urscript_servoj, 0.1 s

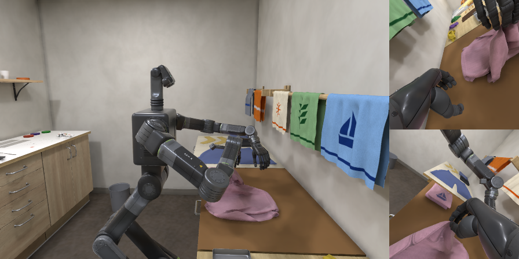R joints 58 27 -64 111 76 -57 -13, 372 69 968, 2 26 -97, 9 96 26, 0, tips 14 44 122, 21 57 125, 4 57 124, -13 53 122, -28 55 109. L joints 72 45 -75 75 109 -58 -52, 555 197 924, 3 -8 -100, -34 94 -9, 51, tips 15 -14 124, 21 -80 126, 4 -80 125, -12 -81 122, -28 -83 109. Torso joints 323. Base. Camera 253 -1152 1390, -6 98 -18, 100 6 -1
servoj([1.0072, 0.4769, -1.1184, 1.9449, 1.3193, -0.9904, -0.2311]) # right
rq_move(255) # right
set_thumb([0.014, 0.044, 0.122]) # right
set_index([0.021, 0.057, 0.125]) # right
set_middle([0.004, 0.057, 0.124]) # right
set_ring([-0.013, 0.053, 0.122]) # right
set_little([-0.028, 0.055, 0.109]) # right
servoj([1.2622, 0.7860, -1.3152, 1.3046, 1.8949, -1.0067, -0.9066]) # left
rq_move(120) # left
set_thumb([0.015, -0.014, 0.124]) # left
set_index([0.021, -0.080, 0.126]) # left
set_middle([0.004, -0.080, 0.125]) # left
set_ring([-0.012, -0.081, 0.122]) # left
set_little([-0.028, -0.083, 0.109]) # left
set_torso([0.323])
set_base([0.000, 0.000, 0.0000])

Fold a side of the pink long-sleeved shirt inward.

set_thumb([0.016, 0.051, 0.119]) # right
set_index([0.020, 0.050, 0.123]) # right
set_middle([0.004, 0.056, 0.124]) # right
rq_move(119) # left
set_thumb([0.015, -0.013, 0.124]) # left
set_middle([0.004, -0.081, 0.125]) # left
